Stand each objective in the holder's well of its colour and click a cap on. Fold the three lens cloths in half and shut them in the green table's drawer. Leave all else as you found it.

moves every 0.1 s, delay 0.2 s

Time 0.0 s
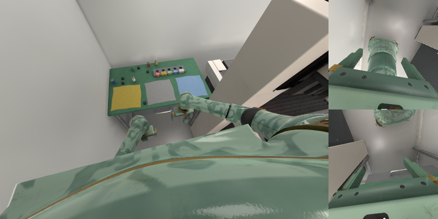C561 R528672327500600500403499476110e585593289 L472671294501600500597499523110e445610226

hold
R500499500
R499498502501497500500
R497496504501493500500
R495493506502489501500e498500501
R493490509503484501500e497501501
R491488511504480501500e496501502
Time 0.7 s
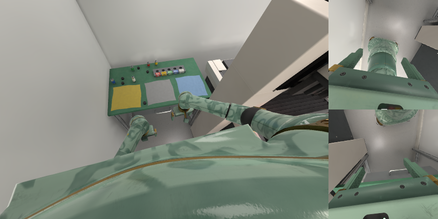C561 R527671328499600501405500470110e585593289 L472671294501600500597499523110e445610227

R489486514504476500500e494500504
R488483516505472500500e494500504
R487480518507468499500e494500504
R486477520508465499500e494499504
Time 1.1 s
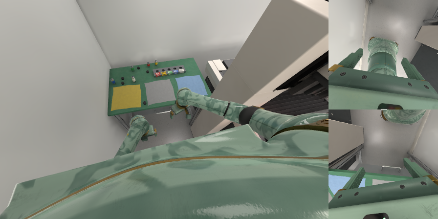C561 R524666333497600506418501442110e584593290 L472671294501600500597499523110e445610227

R486475521508463498500e492499505
R486473522509461496500e492499505
R487471522511459495500e492499506
R487469523511458494500e492499506
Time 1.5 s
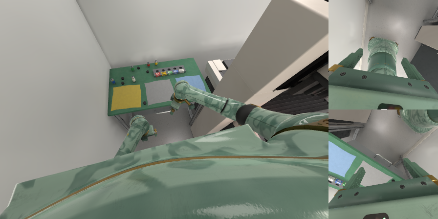C561 R518656342494599515458511410110e581593292 L472672294501600500597499523110e445610227

R487467523512457492500e491499506
R488466522513457490500e491498506
R489466521513458489500e491498506
R490466521513459488500e491498506
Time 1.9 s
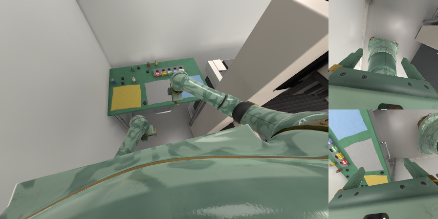C561 R513643351491596527519528406110e578592295 L472671294501600500597499523110e445610227

R492466520513460487500e491498505
R493466519513462486500e491498505
R495467517513465485500e492498505
R496469515512467485500e493498504
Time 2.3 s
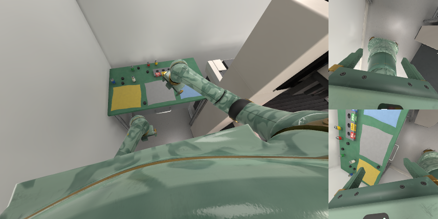C561 R509629360488592538572534440110e574591297 L472672294501600500597499523110e445610227

R497470513512470486500e493498504
R498473512511473486500e494499503
R499476511510476487500e494499504
R499478509508479488500e495498503
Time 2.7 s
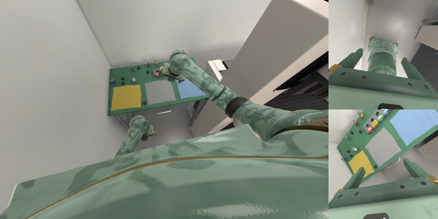C561 R507616366487587548596523485110e571590299 L472672294501600500597499523110e445610227

R499481507507483490500e495498502
R500485505506487491500e496499502
R500489504504490493500e498500502
R500493502503493496500e498500501
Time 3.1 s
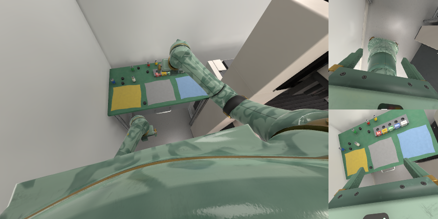C561 R507607370487583554599506515110e569589301 L472672294501600500597499523110e445610227

R500496501
R500498500501499499500
R500499500
R500500500500500500500
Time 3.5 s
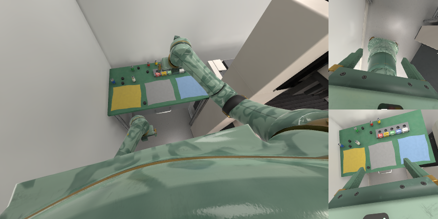C561 R507605371486582556597500523110e568589301 L472671294501600500597499523110e445610226

hold
L499501499
L495508493500499499500e500500492
L486522480499499497500e501501479
L474538465499499496500e502500464
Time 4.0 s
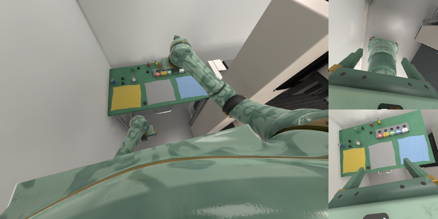C561 R507605371487582556597500523110e568589301 L471672294501600500597499523110e444610226

L462548451500499498500e502498454
L453548441501500501500e501494450
L452541439501501504500e501492453
L461529450501502505500e501493464
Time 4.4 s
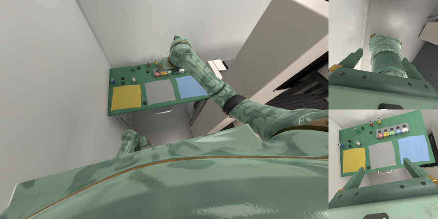C561 R507605371487582556597500523110e568589301 L459688278505600499597496525110e445610214

L478514471e501495480
L492504489e501498493
hold
L500500500
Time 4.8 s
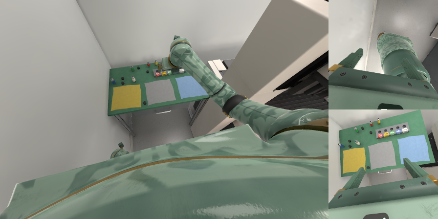C561 R507605371487582556597500523110e568589301 L446698262501600500597499523110e445607199

hold
R500500499 L500501500
R500504500e503501503 L500504500e500505501
R500510500e507504506 L500509500e500510500
R500515500e508509507 L500515499e500516500
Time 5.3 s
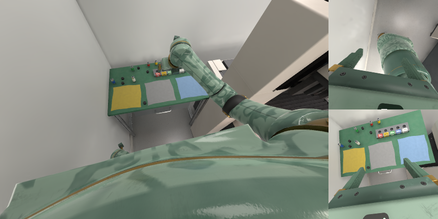C561 R507605371487582556597500523110e568589301 L446699262500600500597500523110e445607199

R500519500e507513507 L500519499e500519500
R500524500e507515506 L500524499e500521502
R500526500e507516505 L500526500e499522504
R500524500e506517505 L500524500e499521503
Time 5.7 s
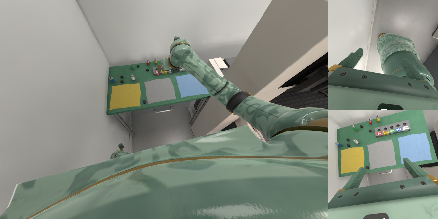C561 R507605370487582556597500523110e571585303 L446699261500600500597500523110e445606198

R500522500e504518505 L500521500500500500500e499521501
R500521500e503518505 L500520500e500521500
R500521499e503519504 L500521500e500521501
R500522500e503519504 L500522500e499521501
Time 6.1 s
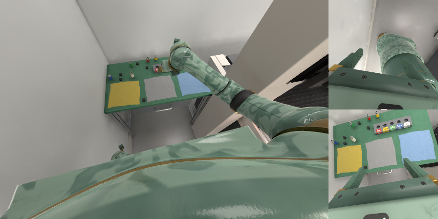C561 R507607369487582556597500523110e574584303 L446700260500600500597500523110e445606198

R500521500e503518505 L500521500e499521501
R500521500e503518505 L500521500e500521501
R500520500e503519505 L500520499e500520500
R500521500e503519505 L500521499e500520500
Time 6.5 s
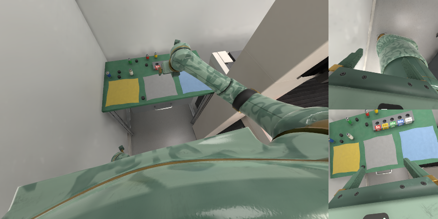C561 R508607367487582556597500523110e576583304 L447700258500600500597500523110e445606197

R501520499e503519505 L500520499e500520500
R500520499e503519505 L500521500e499521501
R500520500e502519505 L500520500e499521501
R500522500499500500500e502519505 L500522500e499521502
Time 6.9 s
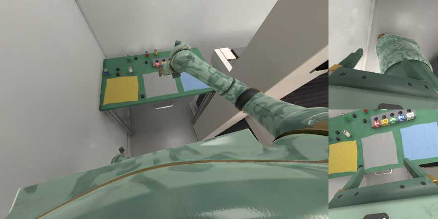C561 R509607365487582556597500523110e578582303 L447700256500600500597500523110e446605195

R500522500e503519505 L500521500e500520501
R500520500e503518506 L500520500e500520501
R500520500e504518506 L500520500e499520501
R500520500e504517506 L500520500e499520501
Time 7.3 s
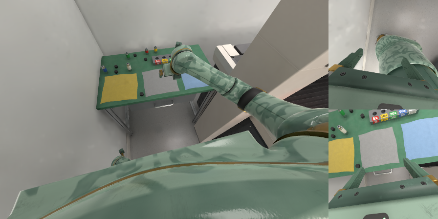C561 R509607363487582555597500523110e580581303 L448700253500600500597500523110e446605193

R500519499e504517507 L500519500e499520501
R500515500e504516509 L500516500e500519499
R500510500501500500500e504511509 L500512500e501516498
Re503503507 L500506501
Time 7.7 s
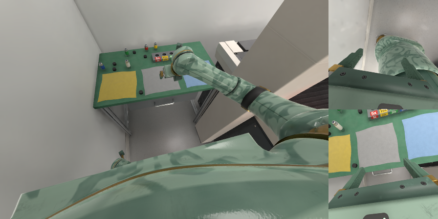C561 R510606360487582555597500523110e582579303 L448700251500600500597500523110e446604190

hold
hold
hold
hold
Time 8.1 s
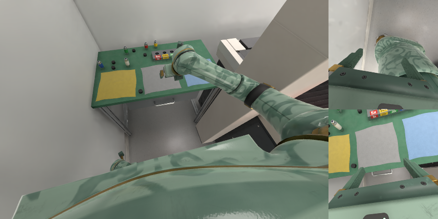C561 R510604359487582556597500523110e583577304 L449698250500600500597500523110e447604188

hold
B501500501
B503499502
B506498504
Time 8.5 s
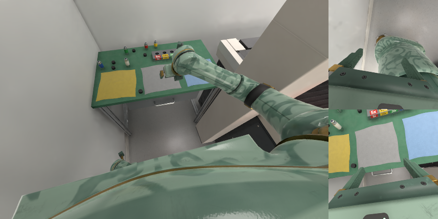C561 R510604359487582556597500523110e583578304 L449698250500600500597500523110e447604188

B510498507
B514498510
B517497512
B519496514
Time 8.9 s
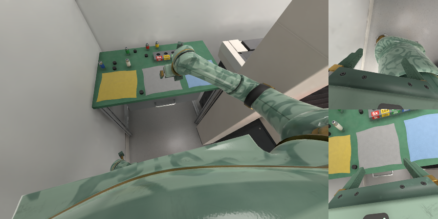C561 R510604359487582556597500523110e584578303 L448698250500600500597500523110e447604188

B522495515
B525495517
B528494519
B529494521
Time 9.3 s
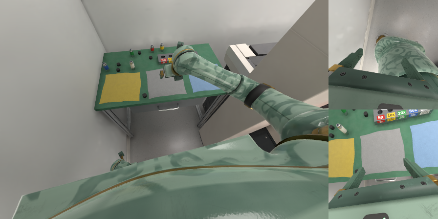C561 R510604359487582556597500523110e584578303 L449698250500600500597500523110e447604187

B531494522
B533493523
B534493524
B536493525
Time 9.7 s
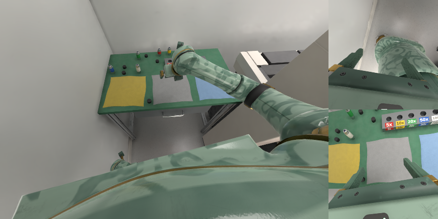C561 R510604359487582556597500523110e584578302 L449698250500600500597500523110e447604187

B536493526
B536493526
B536493525
B536493525
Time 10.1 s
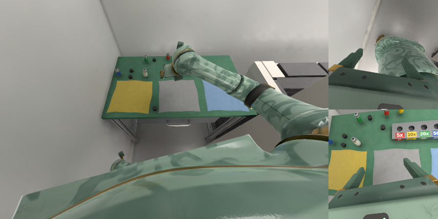C562 R510604359487582556597500523110e584577301 L449698249500600500597500523110e447604187

B535493525
B535493524
B533493523
B531494522
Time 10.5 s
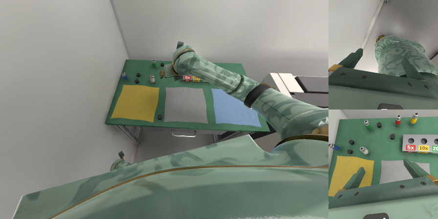C561 R510604359487582556597500523110e584578302 L449698250500600500597500523110e447604187

B529494521
B527495519
B525495517
B522495515
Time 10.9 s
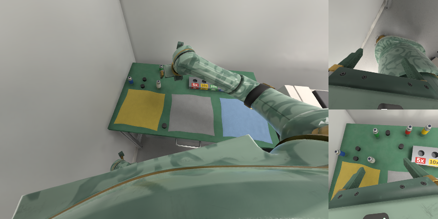C561 R510604359487582556597500523110e584578302 L449698250500600500597500523110e447604187

B519496514
B516497512
B513497509
B510498506
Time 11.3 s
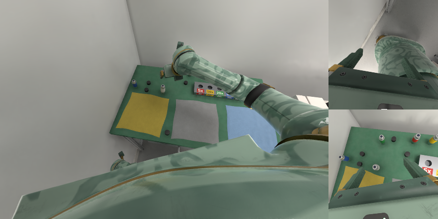C561 R510604359487582556597500523110e584578303 L449698250500600500597500523110e447604187

B506499504
hold
hold
hold
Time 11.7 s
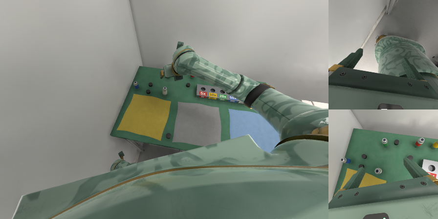C562 R510604359487582556597500523110e583578304 L449698249500600500597500523110e447604188

hold
hold
hold
R498504499500499500460
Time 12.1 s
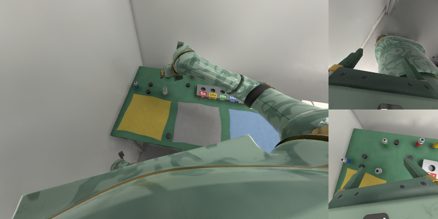C561 R510604359487582556597500523110e583578304 L449698250500600500597500523110e447604188

R494509498500498500460
R489518497500496500462
R484524496500494500500
R482528495500493500500
R483527494500493501500
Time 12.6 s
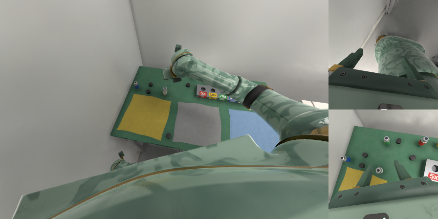C561 R508608358485582555597500526060e582579304 L449698250500600500597500523110e447604188

R488520496500495501500
R492512497500497500500
R496506498500498500500
hold
